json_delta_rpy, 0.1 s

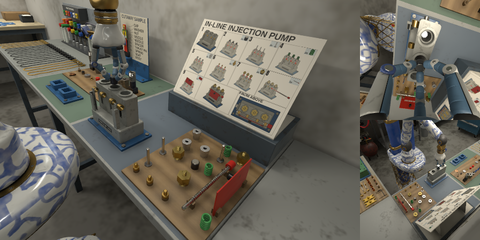R 410 103 1004, 0 0 -100, 96 -27 0, 19, tips 0 -17 146, 15 8 146, -15 9 146. Base. Camera 110 -453 1237, 63 56 -54, 69 -72 7

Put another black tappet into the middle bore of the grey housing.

{"arm": {"position": {"x": 0.4, "y": -0.1, "z": -2.7}, "grip": 0.03}}
